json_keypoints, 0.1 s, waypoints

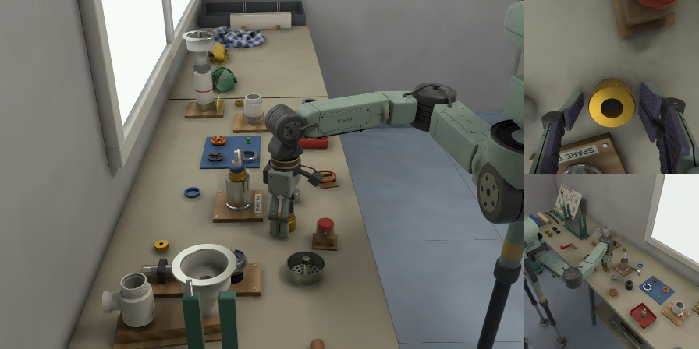R 589 -290 20, 0 0 -100, 45 89 0, 69. Base. Camera 753 729 738, -10 -86 -50, -99 12 -2
{"arm": {"points": [589.4, -289.4, 140.3, 569.4, -329.1, 20.3, 609.6, -250.1, 20.2]}, "base": [0.0, 0.0, 0.000]}

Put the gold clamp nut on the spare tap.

{"arm": {"points": [589.2, -289.3, 141.2, 574.8, -317.7, 21.2, 603.9, -261.2, 21.2]}, "base": [-0.2, 0.0, 0.000]}
